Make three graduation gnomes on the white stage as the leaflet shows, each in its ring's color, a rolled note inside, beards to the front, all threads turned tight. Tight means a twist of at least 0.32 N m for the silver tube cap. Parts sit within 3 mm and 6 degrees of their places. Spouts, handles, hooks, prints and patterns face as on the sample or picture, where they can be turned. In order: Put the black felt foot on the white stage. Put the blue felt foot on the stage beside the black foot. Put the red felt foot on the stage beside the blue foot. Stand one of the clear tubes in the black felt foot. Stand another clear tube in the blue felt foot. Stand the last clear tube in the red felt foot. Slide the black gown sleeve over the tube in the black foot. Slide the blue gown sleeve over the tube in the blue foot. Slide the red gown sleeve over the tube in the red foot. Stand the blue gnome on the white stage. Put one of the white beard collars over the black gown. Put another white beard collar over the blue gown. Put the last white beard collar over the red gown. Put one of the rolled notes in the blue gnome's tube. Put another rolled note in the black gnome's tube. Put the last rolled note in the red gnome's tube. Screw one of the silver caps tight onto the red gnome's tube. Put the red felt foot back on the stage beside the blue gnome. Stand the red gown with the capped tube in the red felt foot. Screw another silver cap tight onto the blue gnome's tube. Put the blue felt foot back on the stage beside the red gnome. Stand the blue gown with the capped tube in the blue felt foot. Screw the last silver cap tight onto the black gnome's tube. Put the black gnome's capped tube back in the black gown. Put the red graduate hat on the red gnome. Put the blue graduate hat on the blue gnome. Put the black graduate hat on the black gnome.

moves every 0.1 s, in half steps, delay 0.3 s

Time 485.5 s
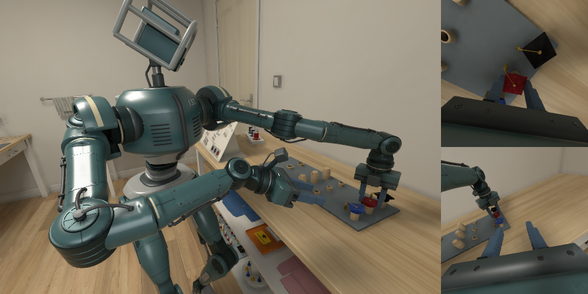C520 R558578356594534504504500400048e443562315 L623613391500600500567500426040e550543403

hold
hold
hold
hold
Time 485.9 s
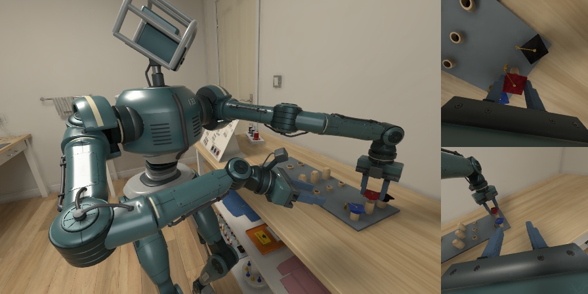C520 R558578356594534504504500400048e443562315 L623606391501600500567499426040e550538402

B499500500
B497501500
B496502500
B495502500
B494502501
B492503501
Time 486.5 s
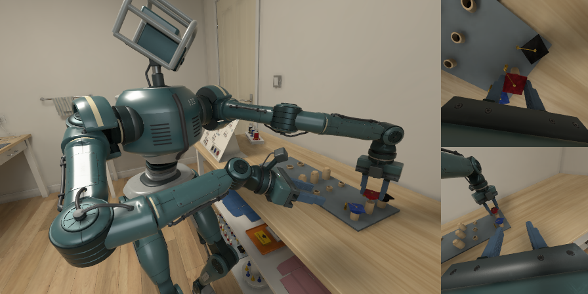C520 R558578356594534504504500400048e443562316 L623606392501600500567499426040e550538403

B491504501
B491504500
B491503501
B490503501
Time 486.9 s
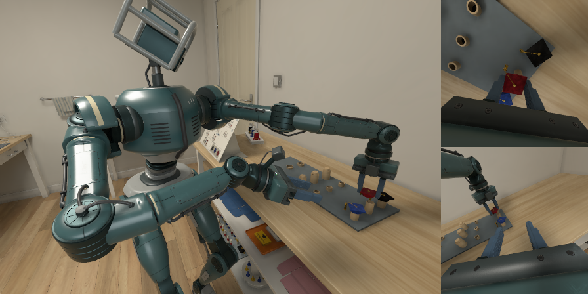C520 R557578359594534504504501400048e442562318 L622606395501600500568499426040e549538406

B490504501
B491504500
B492503500
B493503501
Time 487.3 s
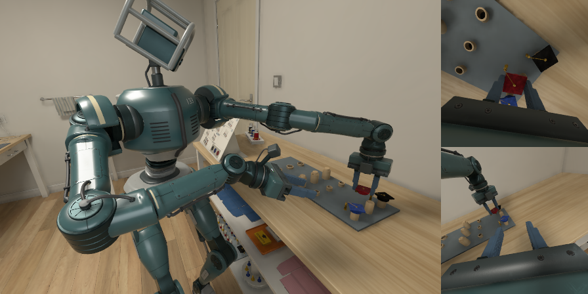C520 R555578363594534504504500400048e440562322 L620606399501600500568499426040e547538410

B494502501
B495502500
B496501500
hold
